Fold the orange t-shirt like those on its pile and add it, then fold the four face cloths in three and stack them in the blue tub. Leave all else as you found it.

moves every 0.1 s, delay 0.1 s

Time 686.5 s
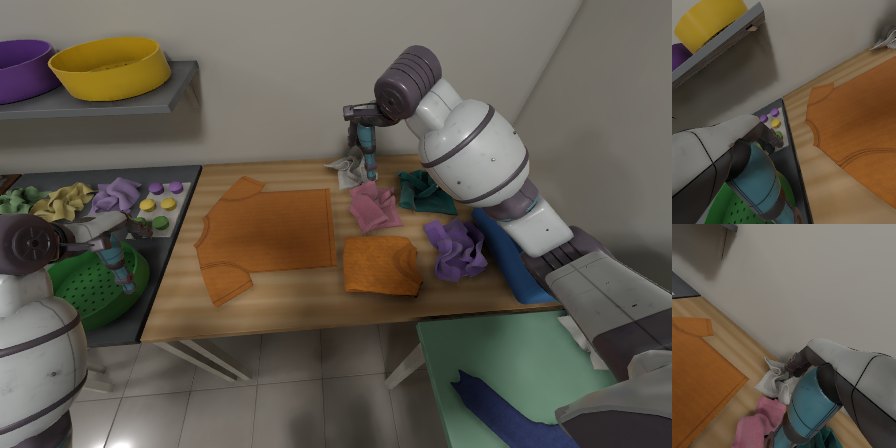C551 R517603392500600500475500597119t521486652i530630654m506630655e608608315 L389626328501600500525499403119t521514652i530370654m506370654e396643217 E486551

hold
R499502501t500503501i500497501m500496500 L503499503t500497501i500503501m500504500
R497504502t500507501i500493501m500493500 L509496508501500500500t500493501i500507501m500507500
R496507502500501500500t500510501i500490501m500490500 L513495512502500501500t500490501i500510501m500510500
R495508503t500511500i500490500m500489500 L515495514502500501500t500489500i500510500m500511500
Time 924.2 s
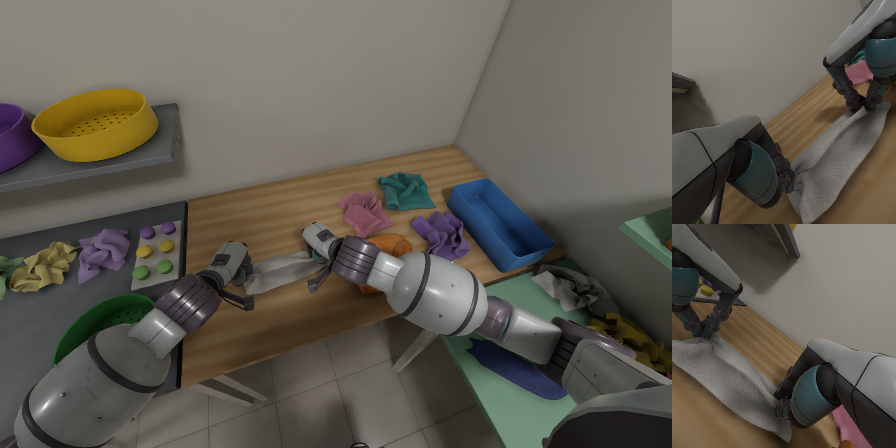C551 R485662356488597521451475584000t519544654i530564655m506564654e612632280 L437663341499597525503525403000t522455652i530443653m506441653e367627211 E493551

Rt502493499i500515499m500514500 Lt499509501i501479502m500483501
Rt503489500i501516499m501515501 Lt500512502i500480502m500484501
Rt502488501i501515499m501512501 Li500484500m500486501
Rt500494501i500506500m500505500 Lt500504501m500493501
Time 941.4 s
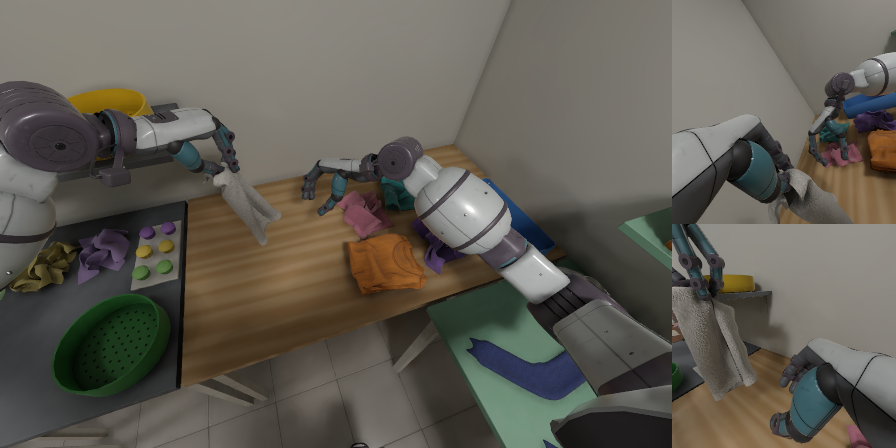C551 R484627377447580472439488579043t521526654i530590654m506590655e609622298 L444586358522594526438534429000t521452653i531434656m506432651e347594250 E493551

R482499520495498509500 L499499502500518500500
R483500518496498508500 L499499502500517499500
R484499516496499507500 L499498501500516499500
R487499514497499506500 L499499500499513500500
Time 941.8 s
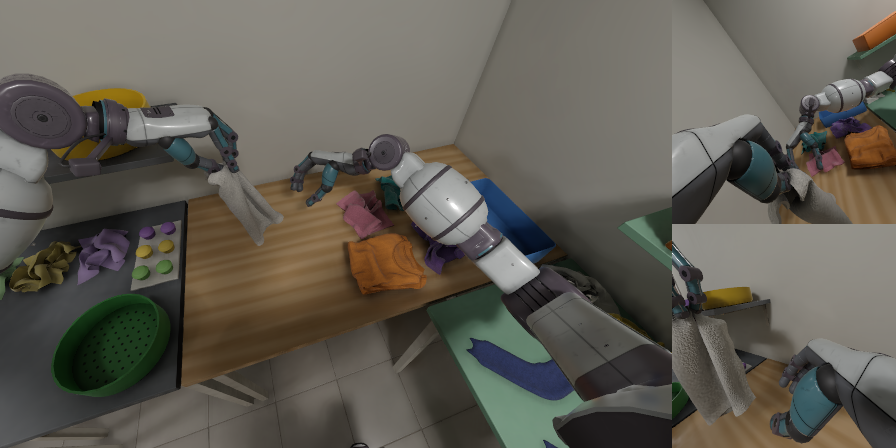C551 R476626384439571464438487578043t521526654i530590654m506590655e599624302 L444586358529594520423535447000t522452653i531433656m506432651e348593253 E493551

R489500512497499505500 L500500500499511500500
R491500509498499504500 L501500501500509500500
R493500507499500503500 L500499501500508500500
R496500504499500502500
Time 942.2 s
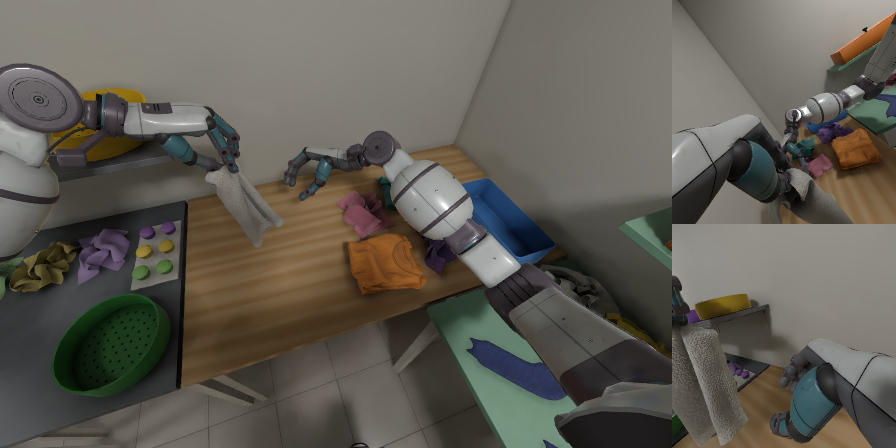C551 R472626388436566461438485577043t521526654i530590654m506590655e593625305 L444586358531594516416535458000t522452653i531433656m506432651e350594257 E493551

hold
hold
hold
R500500500
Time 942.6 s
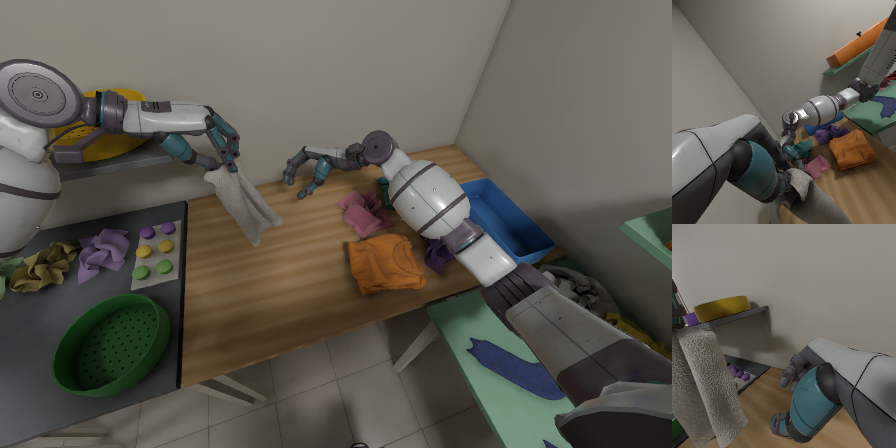C551 R472626389435565461438485577043t521526654i530590654m506590655e592625305 L444585358531594515416535459000t522452653i531433656m506432651e350594258 E493551

hold
hold
hold
hold
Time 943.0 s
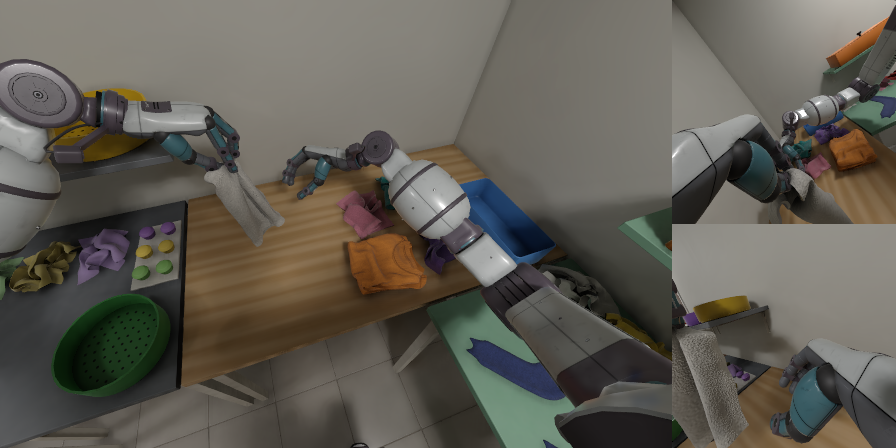C551 R472626389435565461438485577043t521526654i530590654m506590655e592625305 L444585358531594515416535459000t522452653i531433656m506432651e350594258 E493551

hold
hold
hold
hold
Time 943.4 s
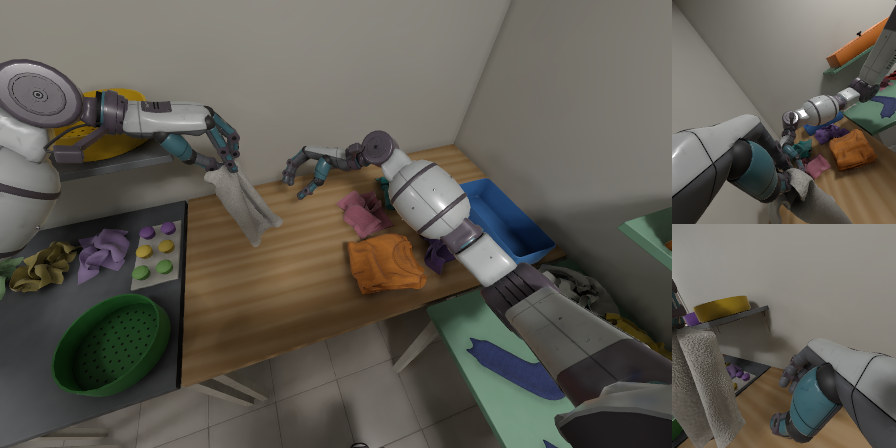C551 R472626389435565461438485577043t521526654i530590654m506590655e592625305 L444585358531594515416535459000t522452653i531433656m506432651e350594258 E493551

hold
hold
hold
hold
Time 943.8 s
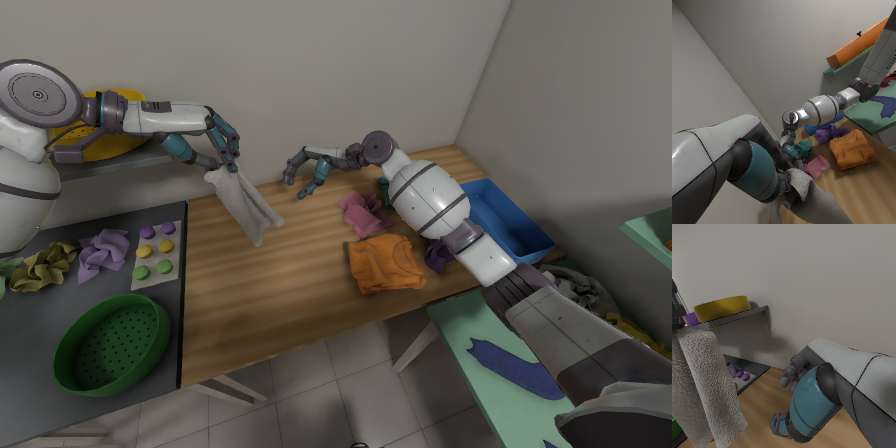C551 R472626389435565461438485577043t521526654i530590654m506590655e592625305 L444585358531594515416535459000t522452653i531433656m506432651e350594258 E493551

hold
hold
hold
hold
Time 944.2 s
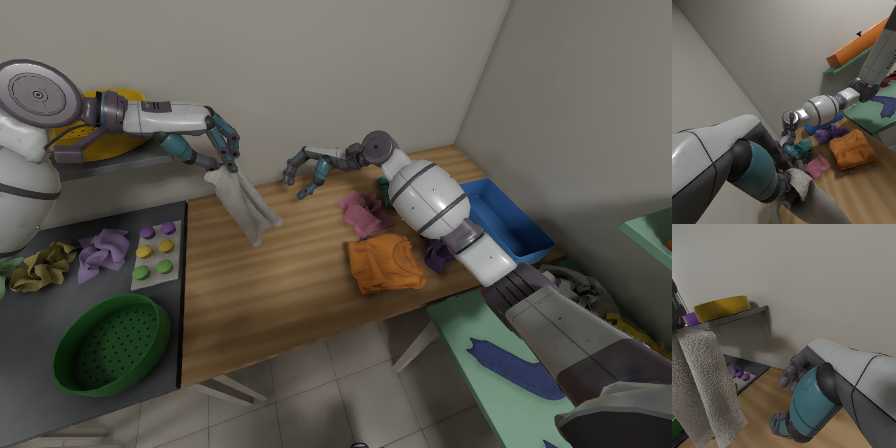C551 R472626389435565461438485577043t521526654i530590654m506590655e592625305 L444585358531594515416535459000t522452653i531433656m506432651e350594258 E493551

hold
hold
hold
hold
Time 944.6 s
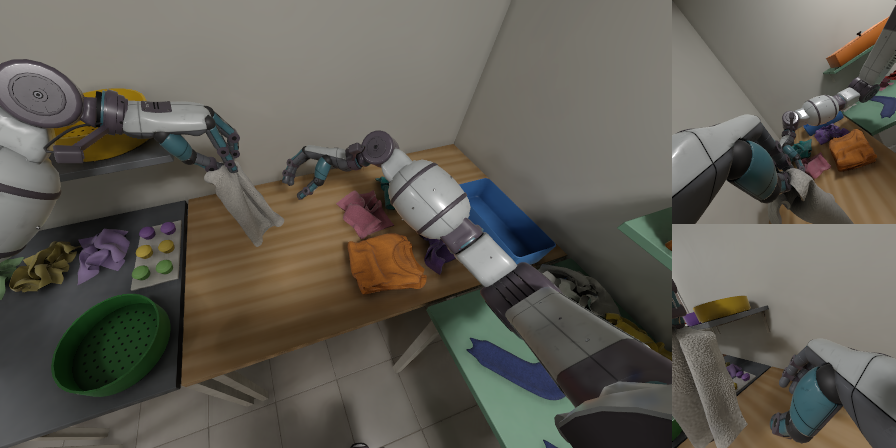C551 R472626389435565461438485577043t521526654i530590654m506590655e592625305 L444585358531594515416535459000t522452653i531433656m506432651e350594258 E493551

hold
hold
hold
hold
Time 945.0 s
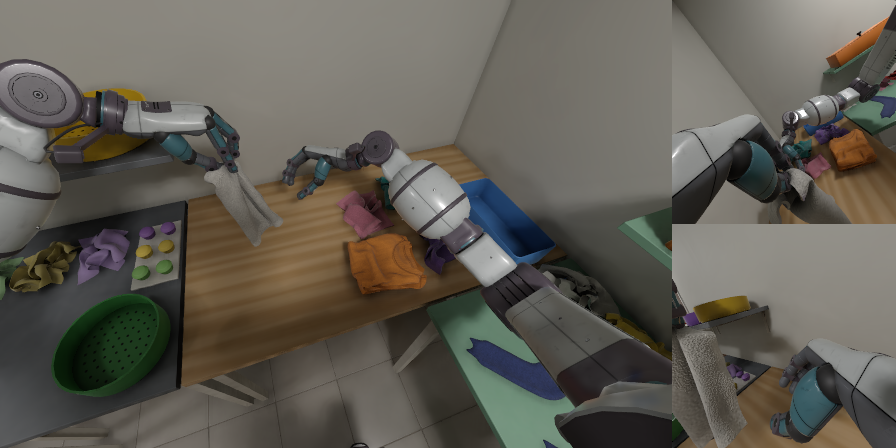C551 R472626389435565461438485577043t521526654i530590654m506590655e592625305 L444585358531594515416535459000t522452653i531433656m506432651e350594258 E493551

R499499498499497499500m500501500 L501500499500502500500
R498499497499495498500 L501500499500503500500
R497498496498493498500 L501500499500503500500
R497499494498492497500 L502501499500504500500
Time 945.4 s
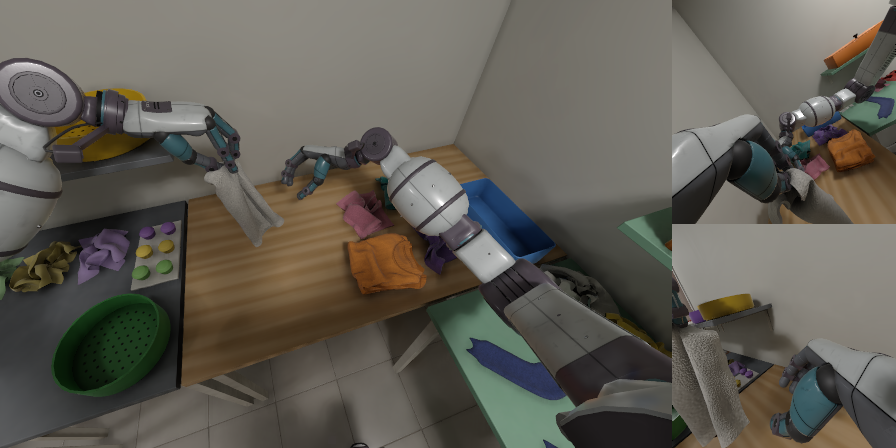C551 R471626387439566456433488573044t521526654i530590654m506591655e591623307 L444586357532594514414535462000t522452653i531433656m506432651e351594258 E493551

R496497494498491496500 L503500498500505500500
R496497493497489495500 L503500498500505500500
R495498491496487495500 L503500497500506500500
R494498490496486494500 L503500497500507501500
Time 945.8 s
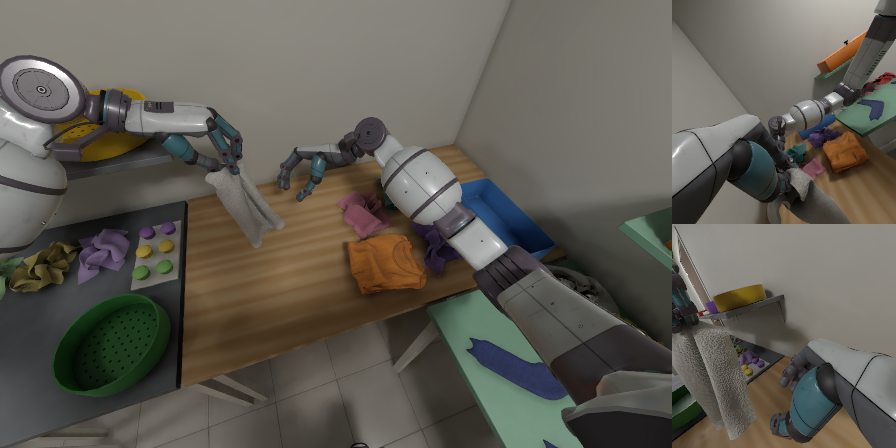C551 R470625384452567444422495562044t521526654i530590654m506591655e587619314 L446586356533594512412535468000t522452653i531433656m506432651e352595261 E493551

R493497489496485493500 L503500497500508500500
R493497489495484493500 L503500497499508500500
R493497488495483493500 L504500497499508500500
R492497488495483493500 L504499497500508500500
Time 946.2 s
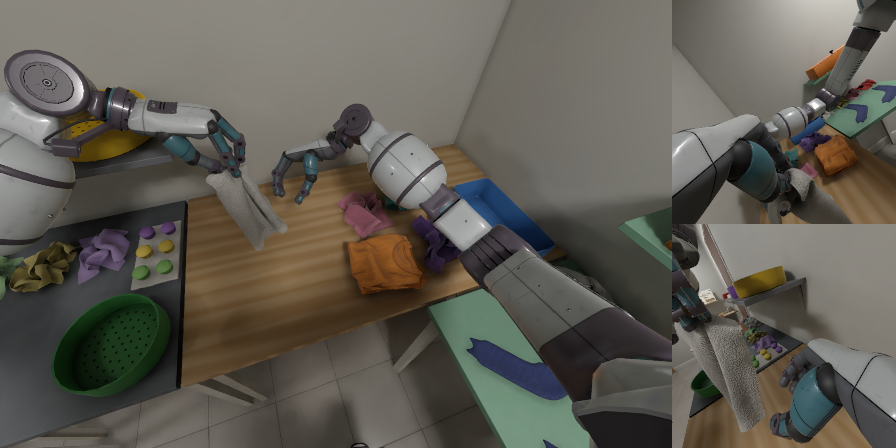C551 R468624378472567431410507543044t521526654i530590654m506591655e579612322 L447586355533594508409534478000t522452653i531433656m506432651e354596264 E493551

R493497488496484493500e477480519 L503499497500508500500
R493498489496485494500e478482517 L503500497500507500500
R495497490496486495500 L504500497500506500500
R495499490497488495500 L504501498499506500500
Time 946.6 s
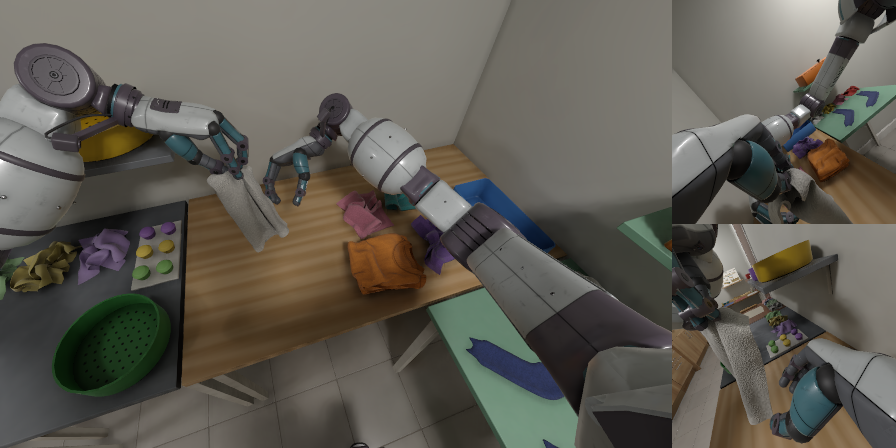C551 R466623373495564423404517521044t521526654i530590654m506591655e569605329 L449586353534594505407535488000t522452653i531433656m506432651e356596267 E493551

R496498492498490495500 L502500499500505500500
R496498494498491496500 L502499499500504500500
R496499494498493497500 L502500498500504500500
R496499495498494498500 L502500498500503500500
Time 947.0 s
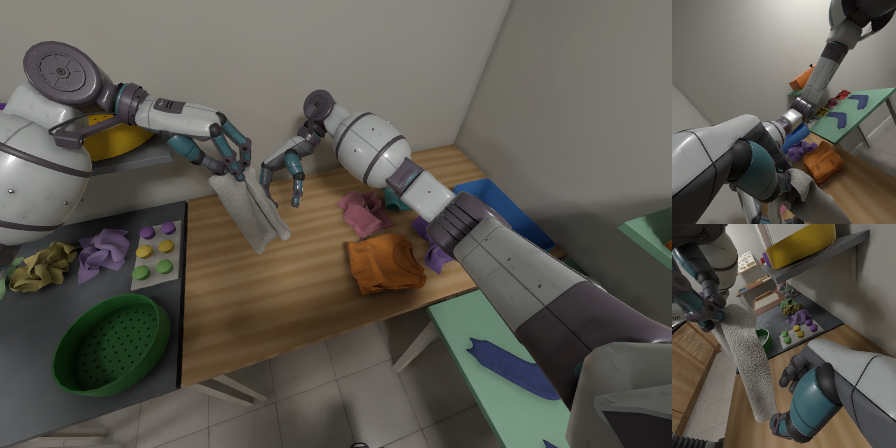C551 R465622370509561421403523508044t521526654i530590654m506591655e563602332 L450586353535594502406535494000t522452653i531433656m506432651e358597270 E493551

R499499498 L501500499
hold
R500500500500500499500
hold
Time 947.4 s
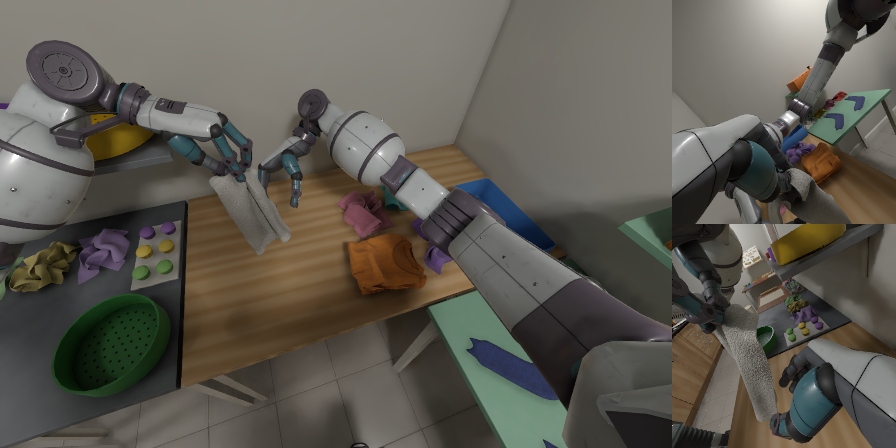C551 R465622369512560421403525505044t521526654i530590654m506591655e561601333 L450586352535594502406535495000t522452653i531433656m506432651e358597270 E493551

hold
hold
hold
hold
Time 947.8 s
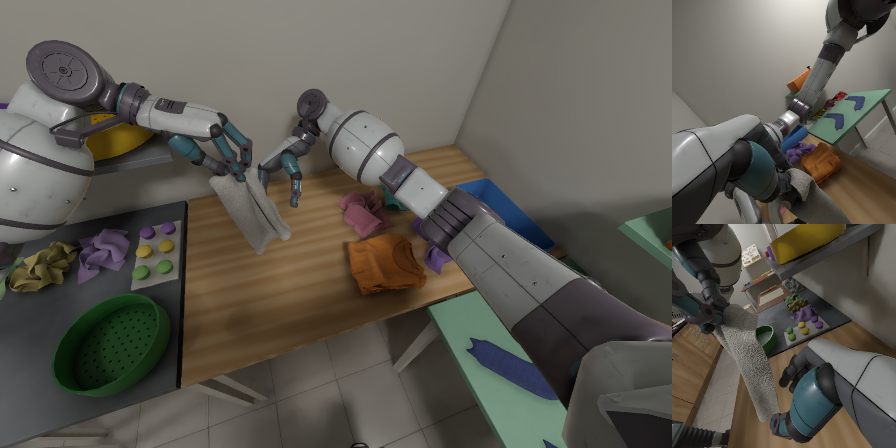C551 R465622369512560421403525505044t521526654i530590654m506591655e561601333 L450586352535594502406535495000t522452653i531433656m506432651e358597270 E493551

hold
hold
hold
hold
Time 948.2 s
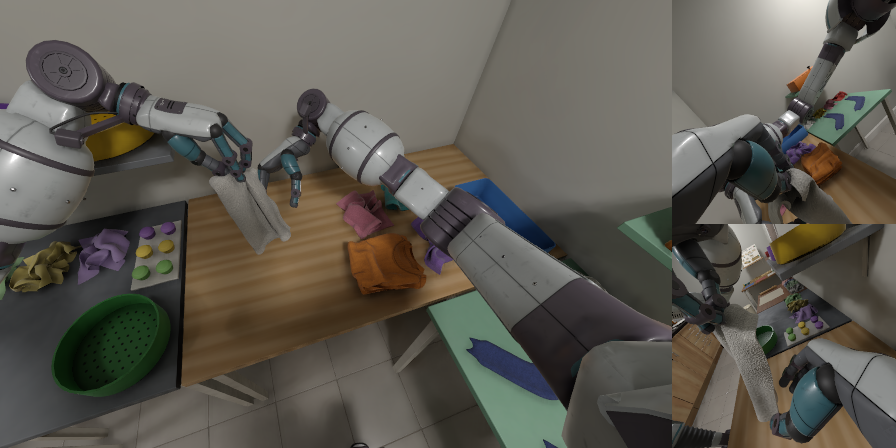C551 R465622369512560421403525505044t521526654i530590654m506591655e561601333 L450586352535594502406535495000t522452653i531433656m506432651e358597270 E493551

hold
R500503495
R501507490
R502511485
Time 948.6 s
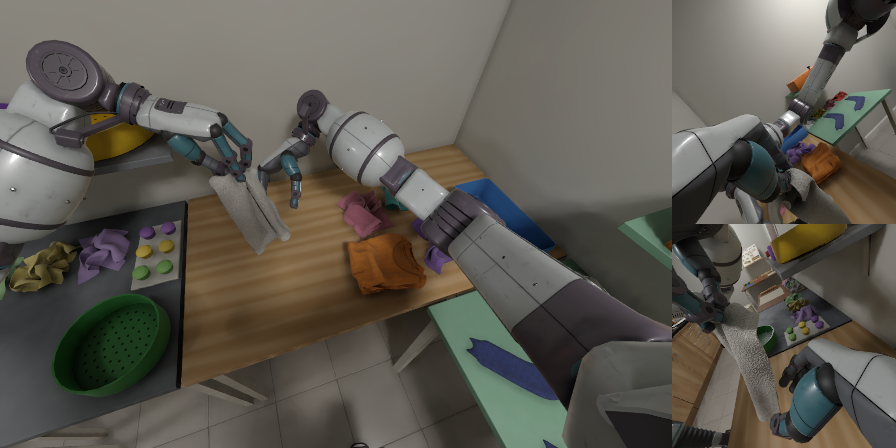C551 R465623367512560421403525504044t521526654i530590654m506591655e562603332 L450586352535594502406535495000t522452653i531433656m506432651e358597270 E493551

R502513483
R502514481
R502514481
R501512485
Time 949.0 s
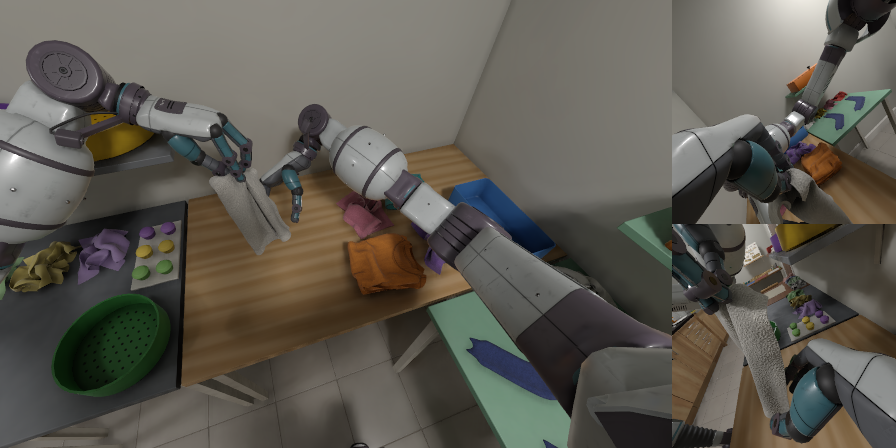C551 R466629359512560421403525505044t521526654i530590654m506591655e566608327 L450586352535594502406535495000t522452653i531433656m506432651e358597270 E493551

R501509489
R500505494
R500502498
hold
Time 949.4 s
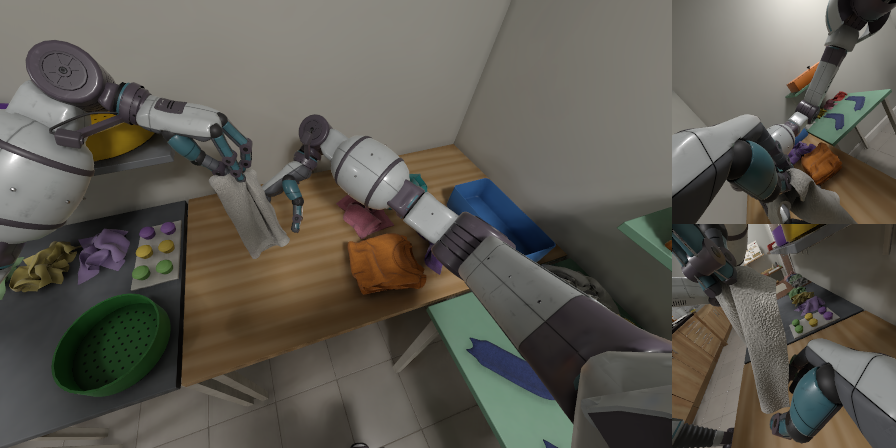C551 R466632356512560421403525505044t521526654i530590654m506591655e567611326 L450586352535594502406535495000t522452653i531433656m506432651e358597270 E493551

hold
hold
hold
Rt500504500i500498500m500497500
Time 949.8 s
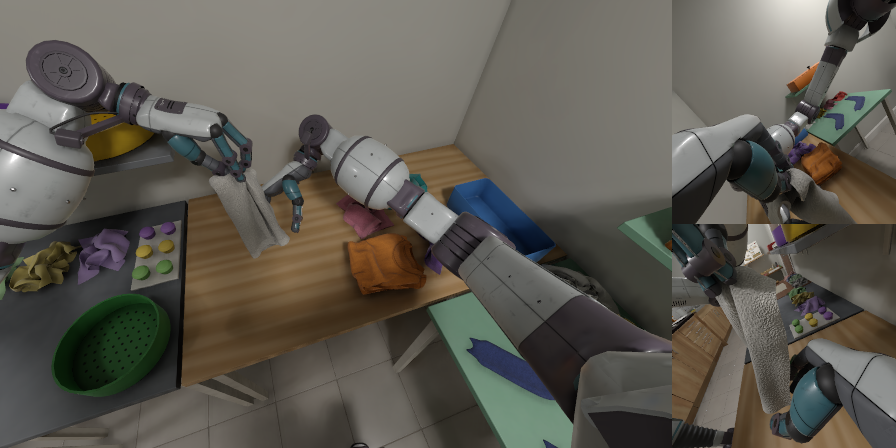C551 R466632356512560421403525505044t521526654i530590654m506591655e567611326 L450586352535594502406535495000t522452653i531433656m506432651e358597270 E493551

Rt500506500i500496500m500495500
Rt500506500m500495500
Rt500505500i500496500m500495500
Rt500505500i500496500m500495500
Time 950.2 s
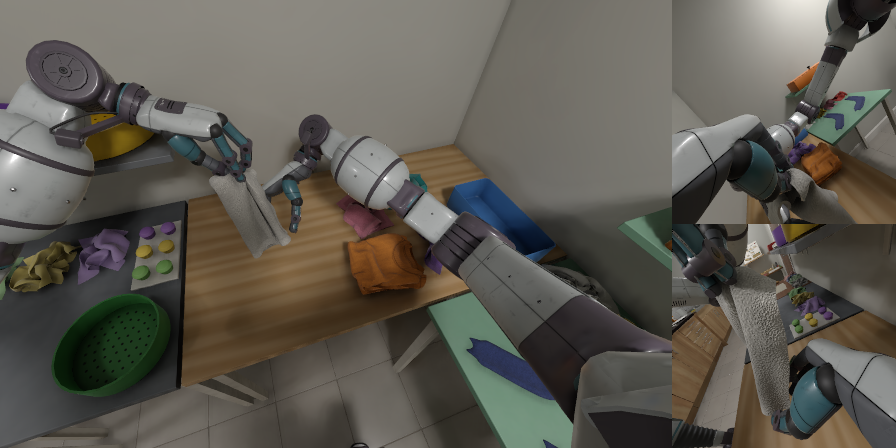C551 R466632356512560421403525505033t521532654i530586654m506585655e567611326 L450586352535594502406535495000t522452653i531433656m506432651e358597270 E493551

Rt500505500i500496500m500495500
Rt500504500i500496500m500495500
Rt500505500i500496500m500495500
Rt500505500i500496500m500495500
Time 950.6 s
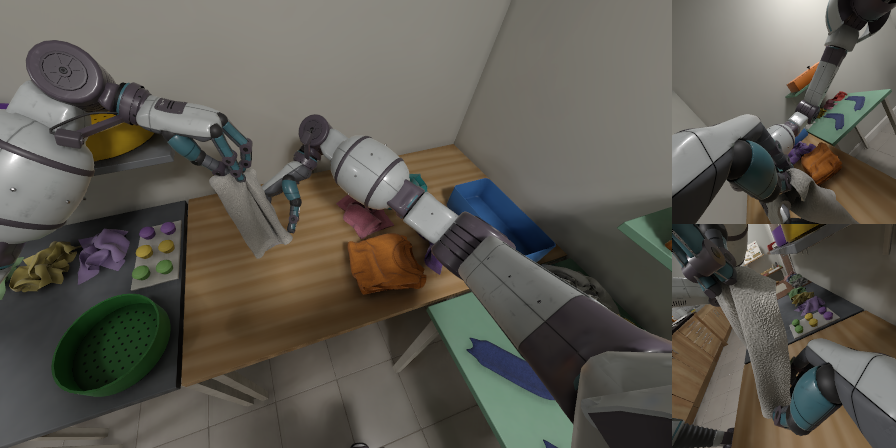C551 R466631356512560421403525505021t522538654i530581654m506579655e567611326 L450586352535594502406535495000t522452653i531433656m506432651e358597270 E493551

Rt500505500i500496500m500495500
Rt500505500i500496500m500495500
Rt500505500i500496500m500495500
Rt500505500i500496500m500495500
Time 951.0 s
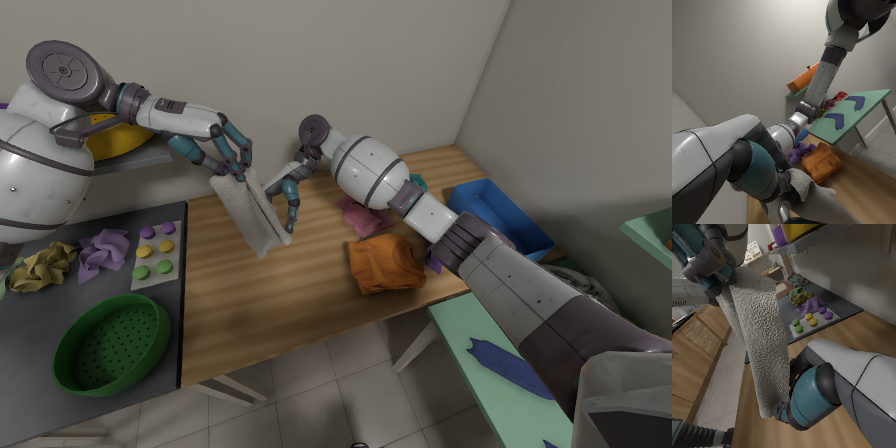C551 R466631356512560421403525505010t522544654i530576654m506573655e567611326 L450586352535594502406535495000t522452653i531433656m506432651e358597270 E493551

Rt500505500i500496500m500494500
Rt500505500i500495500m500494500
Rt500505500i500495500m500494500
Rt500506499i500495500m500494499
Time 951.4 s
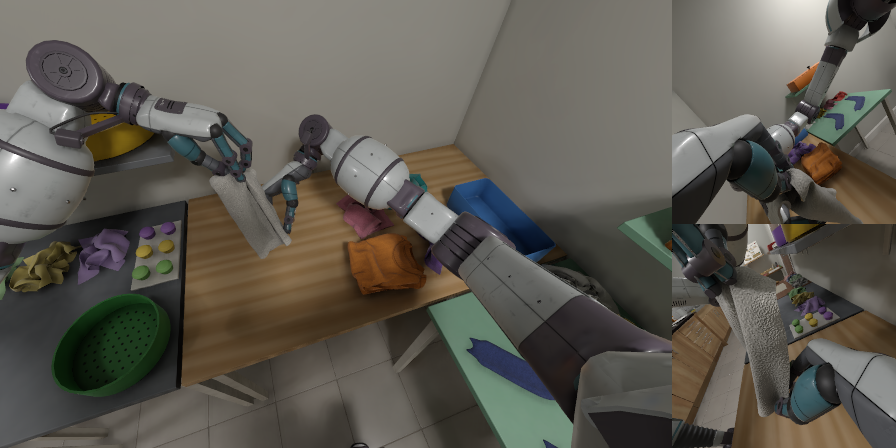C551 R466631356512560421403525505001t522548654i530571655m506567655e567611326 L450586352535594502406535495000t522452653i531433656m506432651e358597270 E493551

Ri500494500m500494499
Rt500504499i500493500
Ri500491499m500498499
Rt501517495i499489496m501493497
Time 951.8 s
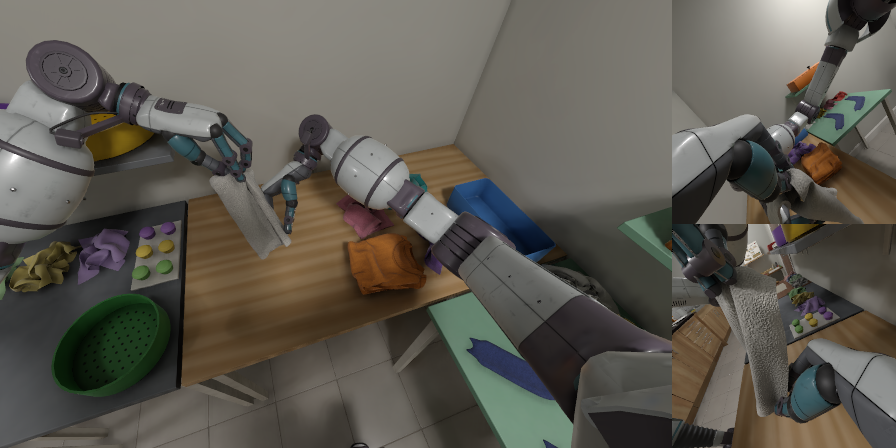C551 R466631356512560421403525505000t521546655i530568656m505565656e567611326 L450586352535594502406535495000t522452653i531433656m506432651e358597270 E493551

Rt503531489i498482492m501489495
Rt505542481i498475487m502484492
hold
hold
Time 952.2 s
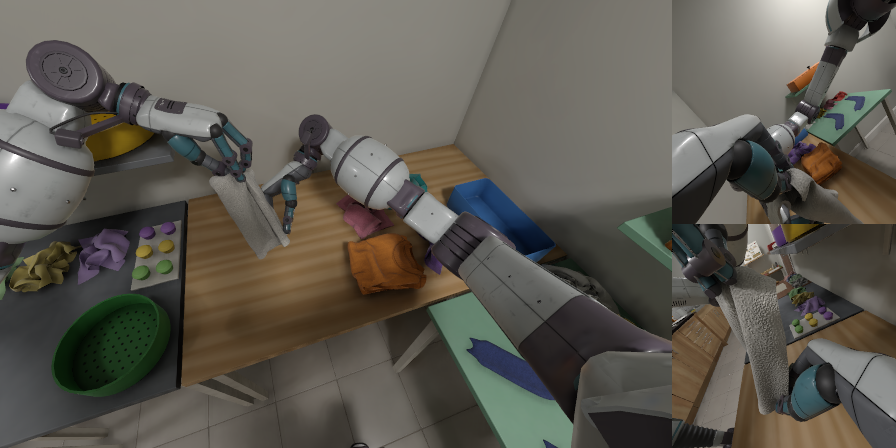C551 R466631356512560421403525505000t522550654i531568656m511565657e567611326 L450586352535594502406535495000t522452653i531433656m506432651e358597270 E493551

Ri498474488m496484491
hold
hold
hold
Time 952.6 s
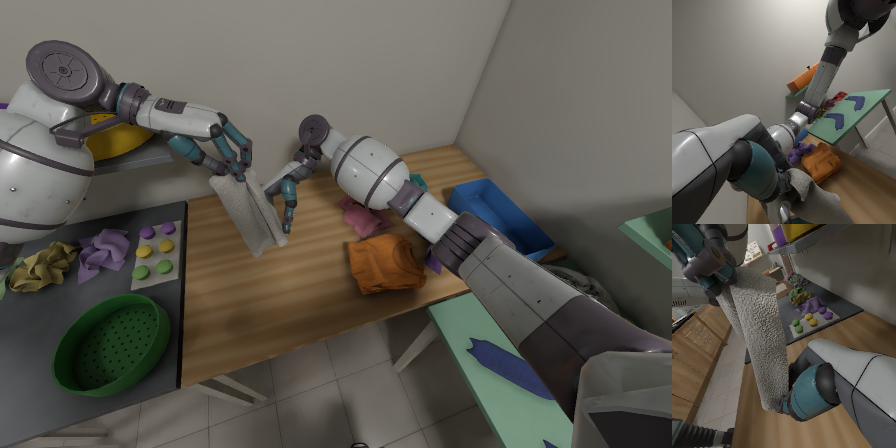C551 R466631356512560421403525505000t522550654i530569656m503562655e567611326 L450586352535594502406535495000t522452653i531433656m506432651e358597270 E493551

hold
Rm504488493
hold
hold
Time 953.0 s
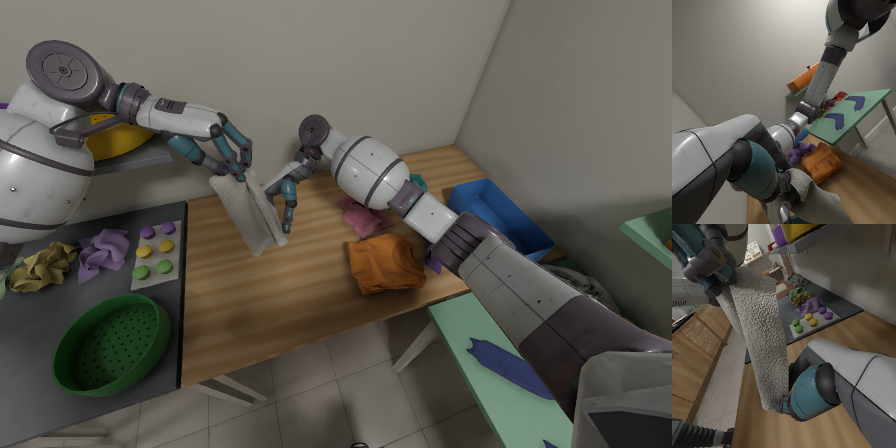C551 R466631356512560421403525505000t522550654i530569656m505562655e567611326 L450586352535594502406535495000t522452653i531433656m506432651e358597270 E493551

hold
hold
hold
hold
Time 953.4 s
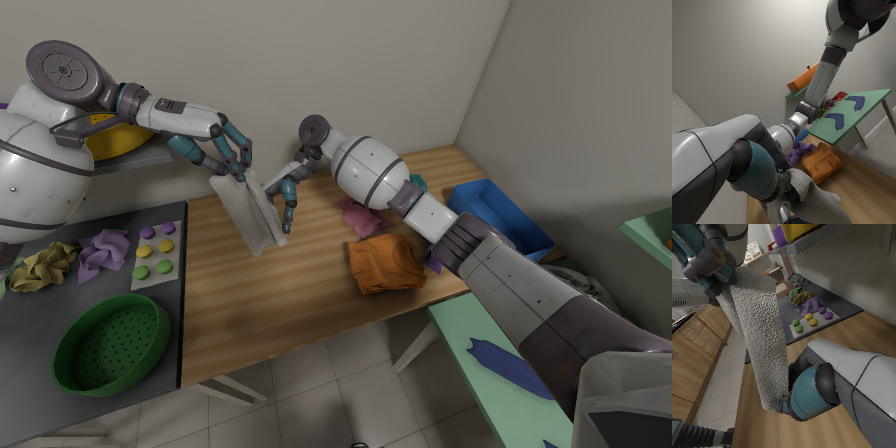C551 R466632356512560421403525505000t522550654i530568656m506562655e567611326 L450586352535594502406535495000t522452653i531433656m506432651e358597270 E493551

hold
hold
hold
hold
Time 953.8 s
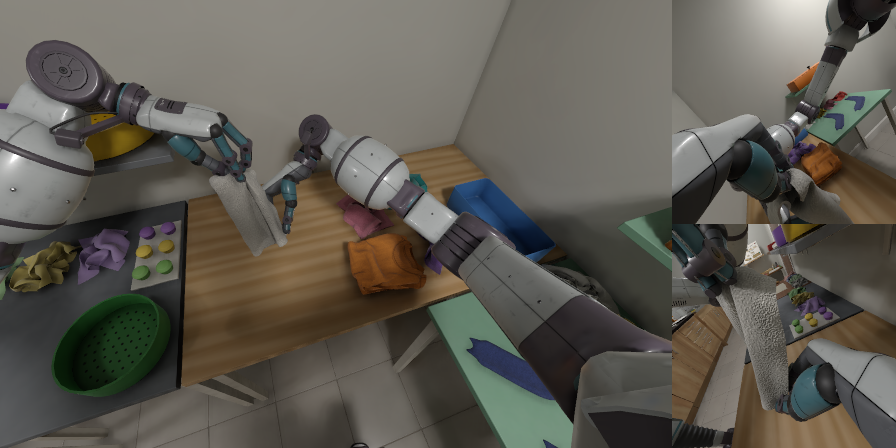C551 R466631356512560421403525505000t522550654i530568656m506562655e567611326 L450586352535594502406535495000t522452653i531433656m506432651e358597270 E493551

hold
hold
R503497502502502501500 L499501499500499501500
R506495503503504502500 L498501499500497501500
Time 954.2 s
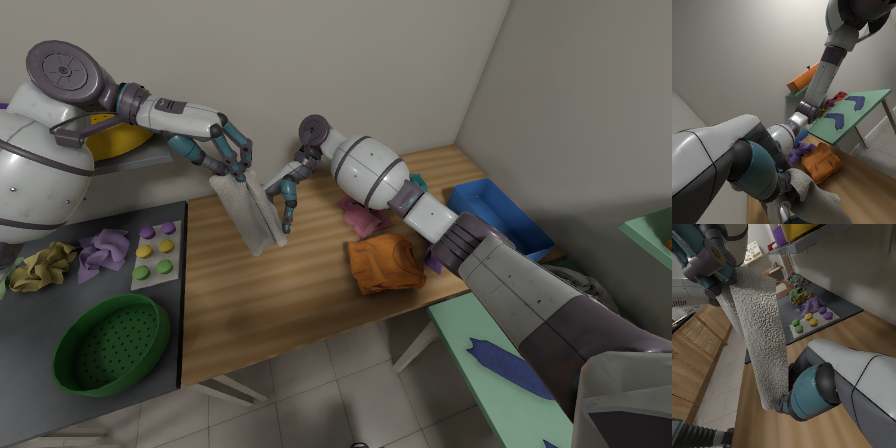C551 R466631357511561422403525506000t522550654i530568656m506562655e568611325 L450586352534594502406534494000t522452653i531433656m506432651e358597269 E493551

R508493504504506502500 L498502498500496501500
R509492504504507502500 L498502498500495500500
R510491506505507503500 L497503498500494500500
R510491506505508503500 L497504498500494501500
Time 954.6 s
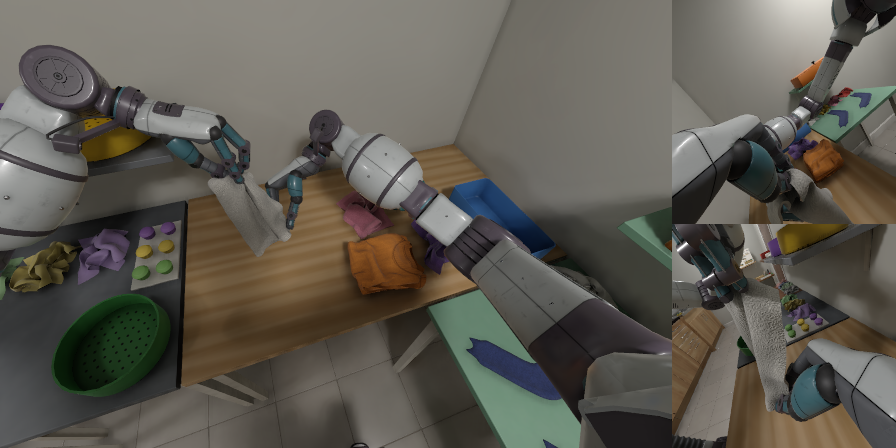C551 R469628359501566425403520516000t522550654i530568656m506562655e576612323 L448587352533594504407534487000t522452653i531433656m506432651e355596266 E493551

R510490506506510503500 L496505497500493501500
R511487507507511504500e528500491 L496504498500492501500
R513486507508511505500 L496505497500491501500
R513484507508512505500 L497506497500490501500
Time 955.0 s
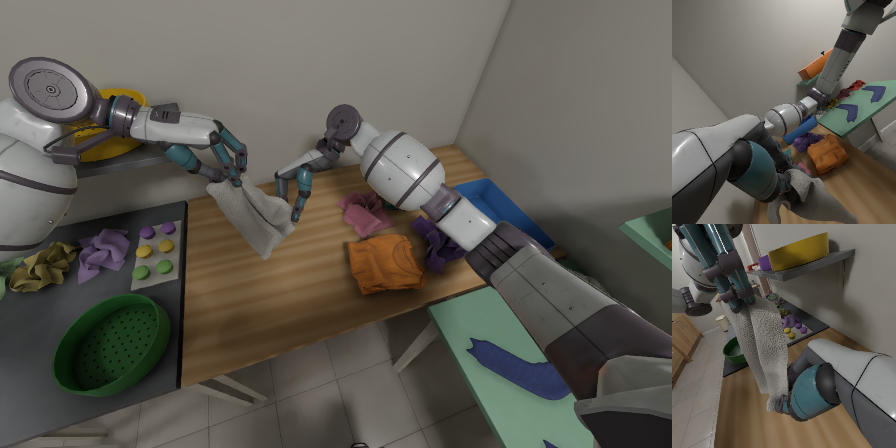C551 R473623362487573433406512532000t522550654i530568656m506562655e587612320 L447589351531595508408532476000t522452653i531433656m506432651e352596260 E493551

R513484506508514505500 L497508497500489501500
R512481506509515505500 L496509498500488501500
R510480506510515503500 L497509498499488501500
R509478505510516500500 L498510498498488500500
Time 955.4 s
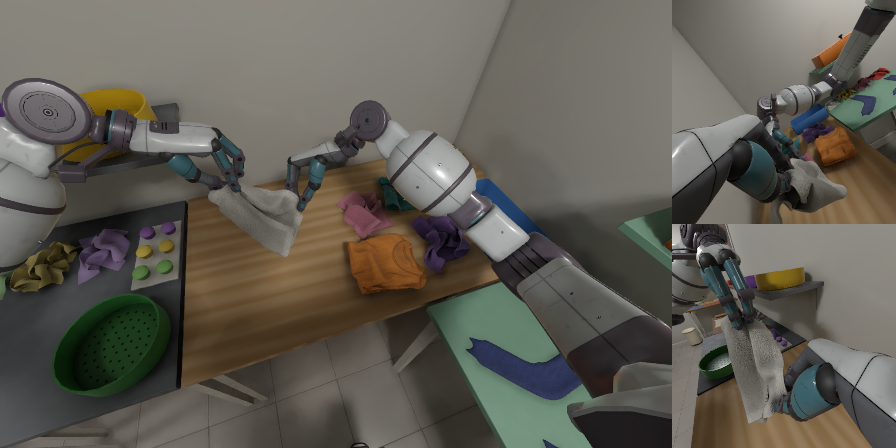C551 R478616366470580448415501552000t522550654i530568656m506562655e599613314 L445593350528595512413530461000t521452653i531433656m506432651e349595253 E493551

R508477505510517498500 L498511499498488500500
R507477504510517497500 L498512499497488499500
R506477504510516497500 L498511500497488499500
R506477503509516497500 L498512500497489498500e495497488
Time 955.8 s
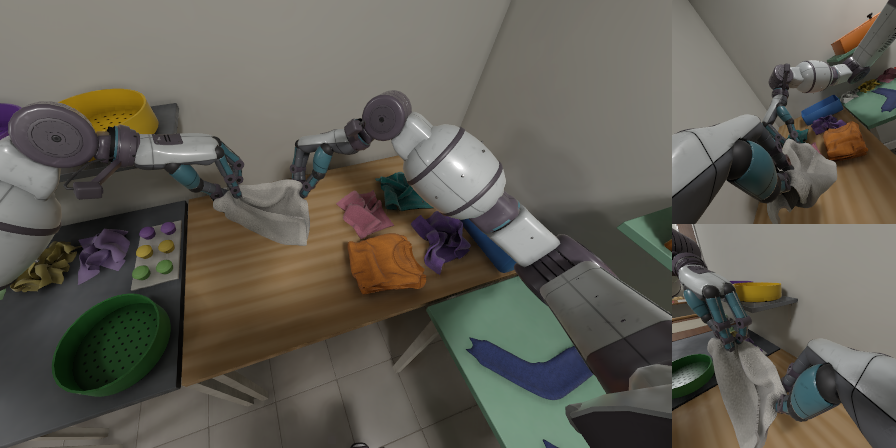C551 R480606369462587469430495571000t522550654i530568656m506562655e607610311 L445597350526596513422529445000t521452653i532434656m506432651e347595247 E493551

R505478503509515497500 L498512500497490498500
R504479503509514497500 L498512500497490499500
R502480502508512498500 L499511501497491499500
R501481501507511498500 L499510501497492499500
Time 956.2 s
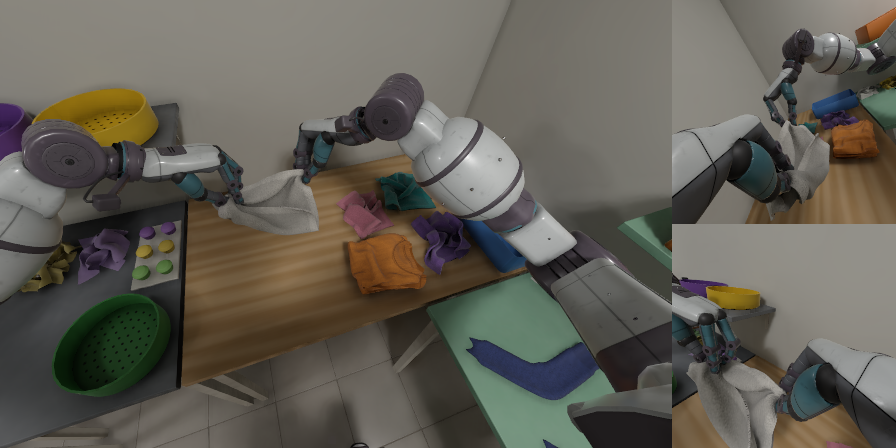C551 R482597371461591488446487583000t522550654i530568656m506562655e609607312 L444602350527596512431527433000t521452653i532434656m506432651e345594243 E493551

R501484501506511498500 L499509501498492499500
R500485501505510498500 L499508501498493499500
R500487500505508498500 L499507500498494500500
R500488500504507498500 L500507500499495500500
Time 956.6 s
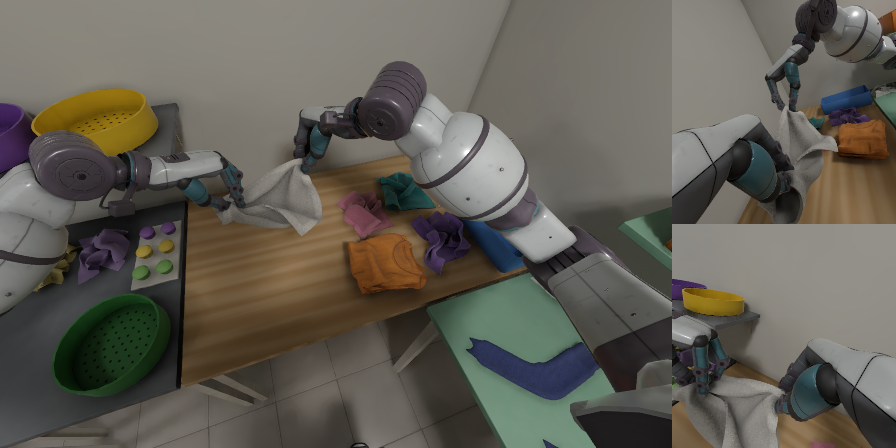C551 R483591371463593501458482589000t522550654i530568656m506562655e608606314 L444606350527596511439526425000t520452653i532434656m506432651e345595241 E493551

R500489500504506498500 L500507500499495500500
R500490501504506499500 L500506500499496500500
R500494500
R500498500 L500501500500499500500
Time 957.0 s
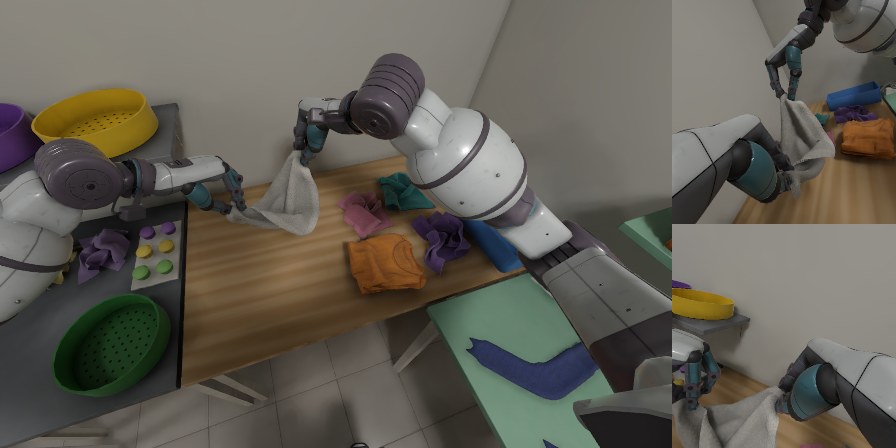C551 R483587372464593509464478591000t522550654i530568656m506562655e606605316 L444608350526596511443525422000t520452653i532434656m506432651e346596240 E493551

hold
hold
hold
hold
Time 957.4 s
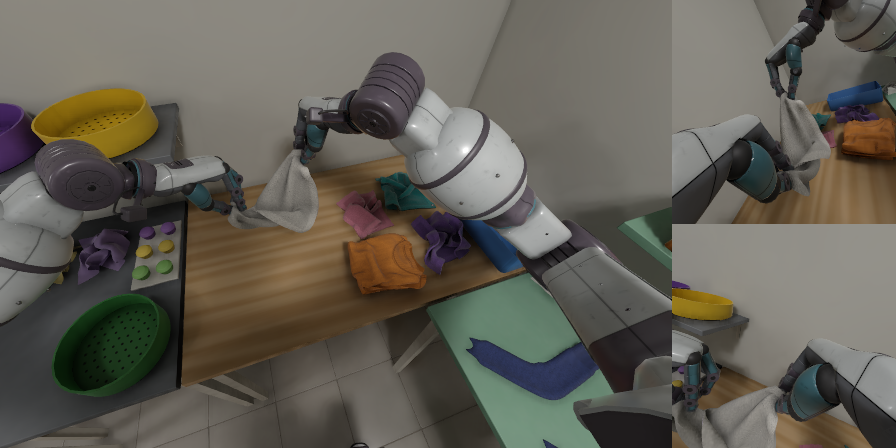C551 R483587372464593509464478591000t522550654i530568656m506562655e606605316 L444608350526596512444525421000t520452653i532434656m506432651e346596240 E493551

Lt505467486i497527488
Lt504483493i498513495m500496501
Lt502508500i499489500m500484503
Lt502522500i499479500m500482503
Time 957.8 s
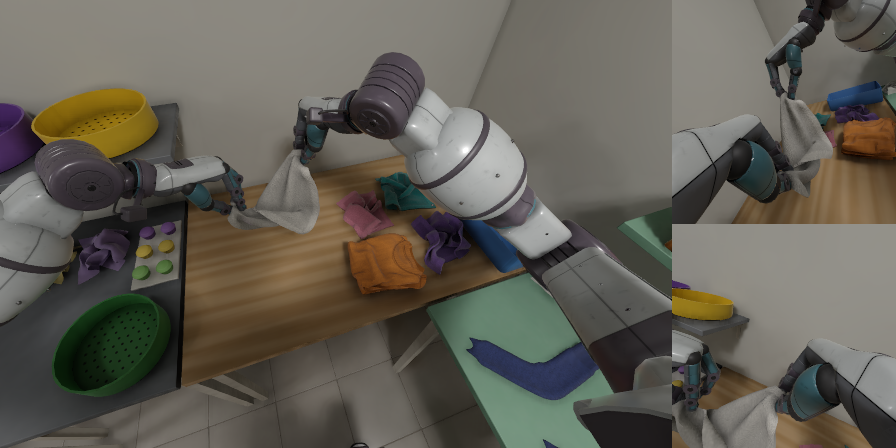C551 R483587372464593509464478591000t522550654i530568656m506562655e606605316 L444608350526596512444525421004t519453652i531432656m506426653e346596240 E493551

Lt503524500i499476498m500482502
Lt501519500i499482498m500491501
Lt500506500i500493499m500496500
Li500499500
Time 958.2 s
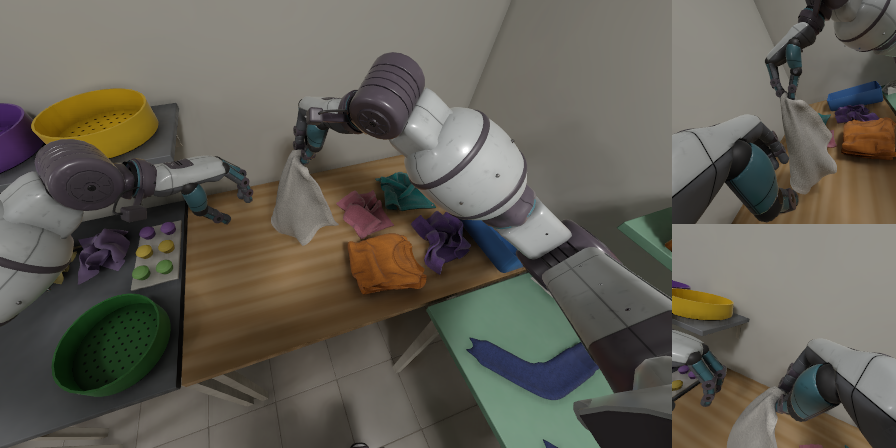C551 R483587372464593509464478591000t522550654i530568656m506562655e606605316 L444608350526596512444525421047t522476653i529408654m506409655e346596240 E493551

hold
hold
hold
hold
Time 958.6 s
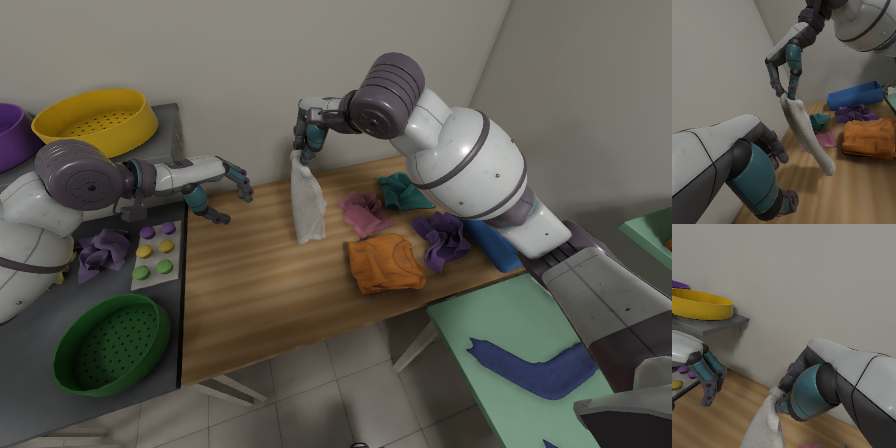C551 R483587372464593509464478591000t522550654i530568656m506562655e606605316 L444608350526596512444525421046t522475653i530409654m506409654e346596240 E493551

L498500500499500499500
L494500498498498498500
L490500497496496496500
L486500495495494494500
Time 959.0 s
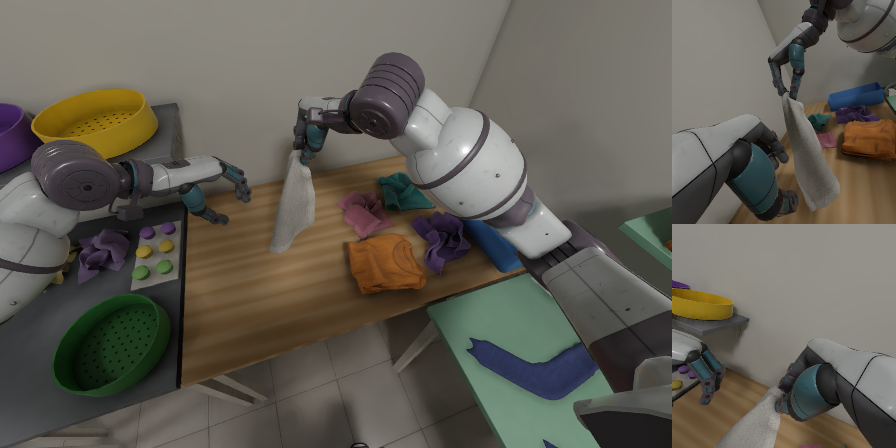C551 R483587372464593509464478591000t522550654i530568656m506562655e605605316 L442608350529595509447524419046t522475653i530409654m506409654e344595238 E493551

L484501495494493493500
L484501496492491492500
L485502498491490490500
L487506500492490488500
